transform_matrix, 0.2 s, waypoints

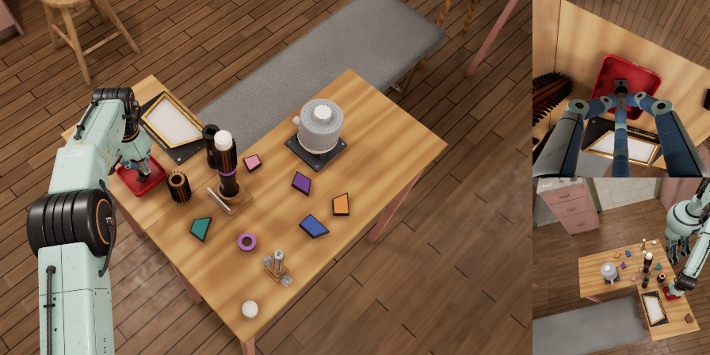R 382 -544 54, 0 2 -100, 91 -42 -1, 11, tips 0 -14 146, 13 7 146, -11 5 146. Base. Camera -159 -207 1084, 21 -40 -89, -87 -49 2
matrix: 0.420 0.908 -0.001 0.382 0.907 -0.420 0.019 -0.544 0.017 -0.009 -1.000 0.054; gripper: 0.011; thumb: 0.000 -0.014 0.146; index: 0.013 0.007 0.146; middle: -0.011 0.005 0.146
base: 0.000 0.000 0.000

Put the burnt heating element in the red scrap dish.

matrix: 0.412 0.911 -0.002 0.382 0.911 -0.412 0.019 -0.544 0.017 -0.009 -1.000 0.052; gripper: 0.000; thumb: 0.001 -0.009 0.144; index: 0.007 0.002 0.143; middle: -0.007 0.004 0.144
